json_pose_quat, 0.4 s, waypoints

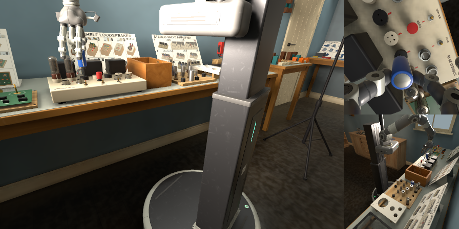R 558 241 1003, 1 -2 -100, -70 71 -2, 28, tips 0 -27 175, 30 95 176, 0 25 177, -30 95 176. Base. Camera -289 625 1086, 57 -71 -41, -77 -64 4
{"arm": {"position": [0.558, 0.241, 1.003], "rotation": [0.004, -0.380, 0.925, -0.010], "gripper": 0.028, "thumb": [0.000, -0.027, 0.175], "index": [0.030, 0.095, 0.176], "middle": [0.000, 0.025, 0.177], "ring": [-0.030, 0.095, 0.176]}, "base": [0.000, 0.000, 0.000]}

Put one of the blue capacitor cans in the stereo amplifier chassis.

{"arm": {"position": [0.559, 0.240, 0.979], "rotation": [0.009, -0.380, 0.925, -0.008], "gripper": 0.013, "thumb": [0.000, -0.004, 0.166], "middle": [0.000, -0.011, 0.162]}}
